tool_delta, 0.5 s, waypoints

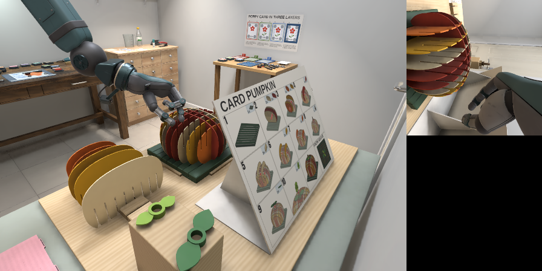R -63 227 505, 54 64 -55, 77 -12 62, 3, tips 16 34 124, 16 60 125, 7 43 74. Base. Camera 1246, 1 47 88, 100 -1 0

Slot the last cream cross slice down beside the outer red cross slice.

R500500500500500500499t500500500m500500500 B572496433
